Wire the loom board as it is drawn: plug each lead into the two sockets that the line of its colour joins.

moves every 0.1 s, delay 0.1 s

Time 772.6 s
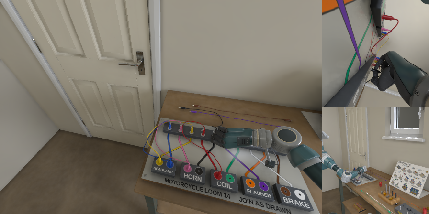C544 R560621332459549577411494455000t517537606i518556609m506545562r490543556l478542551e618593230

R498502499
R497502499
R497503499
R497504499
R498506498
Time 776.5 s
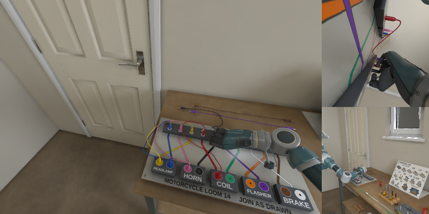C544 R560622331459549577411495455011t517528606i517566608m506543574r490541564l478540558e618594228

R506477485497503500500r500499501
R502470492494507501500
R496463501490511502500l500499501
R493458509487513503500
R491458513487514503500
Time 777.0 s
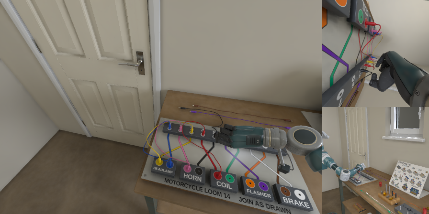C544 R563610327465555576407490465011t518529606i517566608m506543574r490540566l479540559e623585223

R490464515487515504500e503484518
R489471516487515505500e501487520
R490479516487514506500e499490521
R491487514487514506500
R492492513487515506500
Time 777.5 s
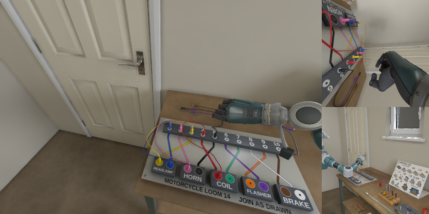C544 R559594334480570569403479493011t518529606i517566608m506543574r490540566l478539559e624577233

R492494512487515507500
R492495513488514507500
R492496515488514507500
R491497516488515507500
R490498517488515508500
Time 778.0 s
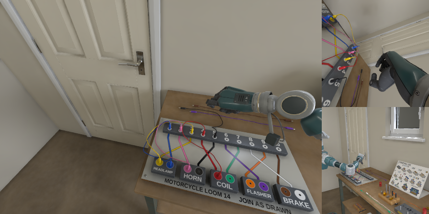C544 R556592341487582555408470524011t518529606i517566608m506543574r490540566l478539559e623575241

R491499517489515508500
R491500517489514508500
R491499518489514508500
R491500518489515508500
R491499518489515507500
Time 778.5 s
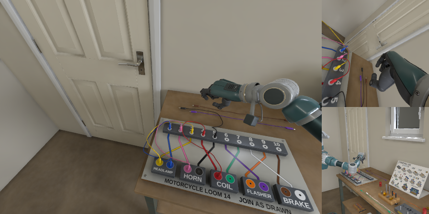C544 R552592350488591541422466553011t518529606i517566608m506543574r490540566l478539559e619574252

R491500517489515507500
R491499518489515508500
R492500518489514509500
R492499517489514509500
R492500517489514508500
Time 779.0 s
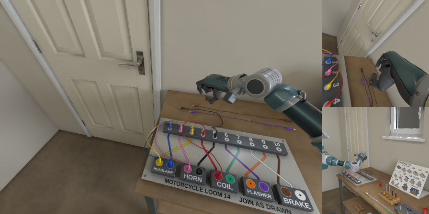C544 R549592359484595526444470577011t518529606i517566608m506543574r490540566l478539559e613573262

R492500516489515509500
R493500516490515509500
R493501515490514509500
R493502514490514510500
R494503513491515510500e491498511
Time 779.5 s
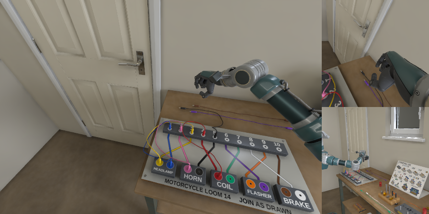C544 R545593367473596512470480593011t518529606i517566608m506543574r490540566l478539559e607573271

R496503512492515510500
R496503510492514511500
R496505509492514512500
R496506508493515512500
R496507508493515511500
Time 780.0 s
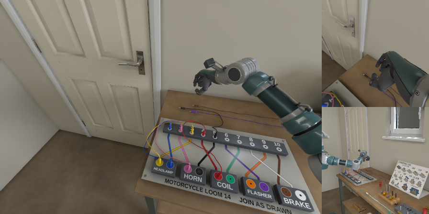C544 R543595373457590507499492600011t518529606i517566608m506543574r490540566l478539559e603573275

R496516509495512509500
R493534512498506505500
R494548512
R496552507500500500500
R499545501e494518497
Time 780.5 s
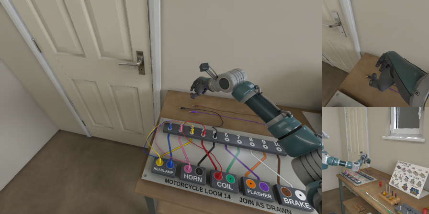C544 R540607379447585508515500599011t518529606i517566608m506543574r490540566l478539559e598580277

R499535498e497513496
R499524499
R499516500
R498508500
R498503499
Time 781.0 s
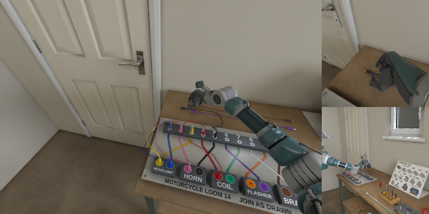C544 R540624379447585508515500599011t518529606i517566608m506543574r490540566l478539559e596587275

hold
hold
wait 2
R495505502500501500500
R491512504
R487518505
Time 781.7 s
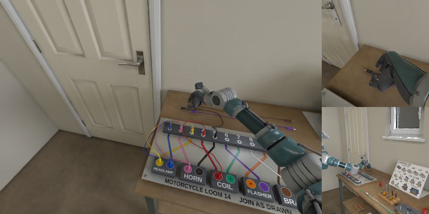C544 R540626380448585509516500599011t518529606i517566608m506543574r490540566l478539559e595588276

R488517506
R492514504
R495510501
R498509499
R499508500
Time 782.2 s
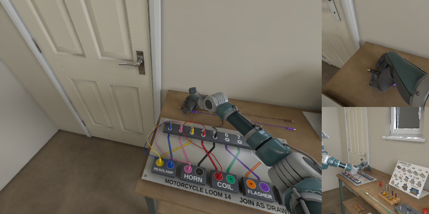C544 R535634382448585508516500599011t518529606i517566608m506543574r490540566l478539559e591591277

R499505500
hold
hold
Rt499505500i500495500
hold
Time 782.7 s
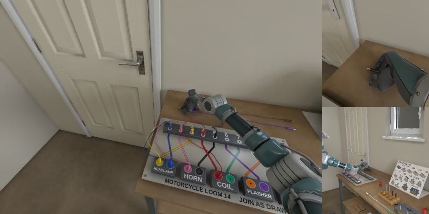C544 R535636383448585509516500599011t518529606i517566607m506543574r490540566l478539559e590592278

hold
Ri501495500
Ri501495500
Rt500502500i501495500
Rt499503500i500495500
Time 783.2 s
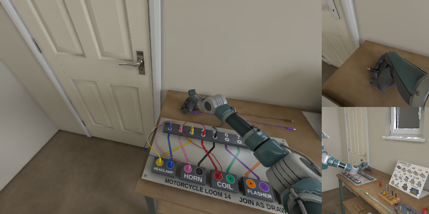C544 R535636383448585509516500599002t518533606i519558608m506543574r490540566l478539559e590592278

Ri500495500
Rt499500500i500498499
Rt500506497i501494496m500500498r500501498l501501498
Rt501511495i502490494m500500497r500500497
Rt501512494i502489493m500500497r500500497l501501497
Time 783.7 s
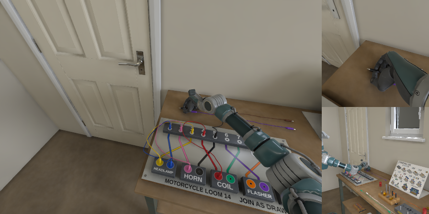C544 R535636383448585509516500599000t518535606i519555607m506543573r490540565l479539558e590592278

Ri502489494m500500497r500500497
Rm500500497r500500497l500500498
R499499499t501512494m500500497r500500497l500500498
R499495499i500488493m500500497r500500497l500500498
R498489499
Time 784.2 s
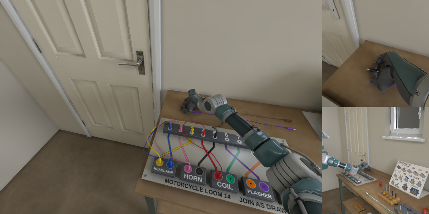C544 R535636382448585509516500599000t518535606i521555608m506543568r490540561l479540555e590592278

R498484499t501509496i500491495m500500497r500501497l500501498
R499482498t500505498i500494497m500500497l500501498
R499483498m500500497r500501498l500501498
R499487499m500501498r500501498l500501498
Rt501506497
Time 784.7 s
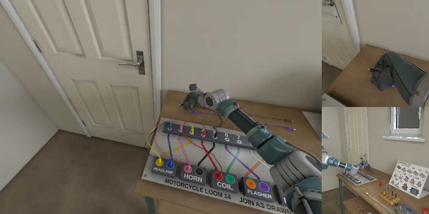C544 R535628382448585509516500599000t517535607i519554609m507543564r490541557l478541552e591590278

hold
R499499499m500501499r499502499
hold
R498494498500498499500
R498486497501495497500e504489502
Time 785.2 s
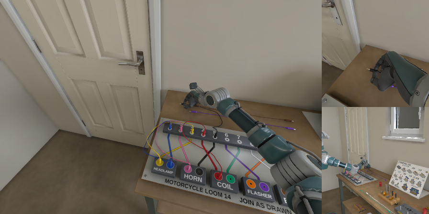C544 R535627382448585509516500599000t518535606i519554609m506545563r490543556l478542551e592589278

R498475494503491494500
R498466492504487492500
R496459490505485491500
R496455490506484491500
R496455489506484491500
